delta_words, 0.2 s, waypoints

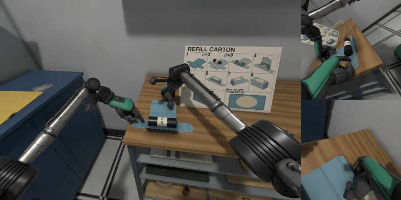R 76 419 505, 5 98 -20, -25 20 95, 25, tips 16 19 106, 16 75 107, 6 44 75, -10 40 66, -21 39 60. L -107 426 403, 9 100 1, -99 9 -5, 0, tips 33 -78 95, 29 -112 121, 6 -41 64, -10 -38 59, -22 -37 55. Base. Camera 428, -1 61 80, 100 2 0

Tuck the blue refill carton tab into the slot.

R left 1 down 3 away 1 tipaway 0 open 1t500500500i500500500m500500500r500500500l500500500 L left 3 down 12 tipleft 3t500499499i498520505m500500500r500500500l500500500 B500500500
